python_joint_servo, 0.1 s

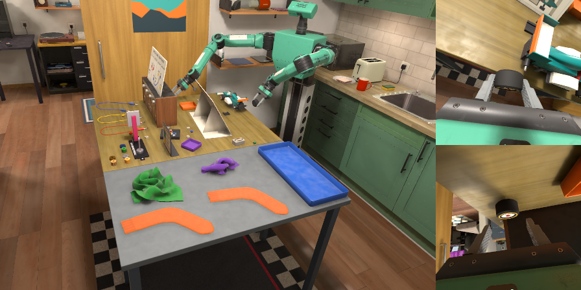R joints 85 55 -120 70 -147 30 -90, 773 -580 63, 70 -31 -64, 40 92 1, 70. L joints 94 8 -128 125 30 -68 -49, 442 -42 77, 54 -26 -80, -22 -96 17, 51. Torso joints 710. Base. Camera 2180 1169 954, -64 -57 -51, -69 72 6
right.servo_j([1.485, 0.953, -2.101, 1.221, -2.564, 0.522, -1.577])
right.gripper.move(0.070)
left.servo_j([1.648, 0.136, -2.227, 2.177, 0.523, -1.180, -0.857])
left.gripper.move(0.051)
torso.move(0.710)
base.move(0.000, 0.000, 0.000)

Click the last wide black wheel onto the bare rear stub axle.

left.servo_j([1.646, 0.026, -2.260, 2.117, 0.520, -1.201, -0.935])
left.gripper.move(0.041)
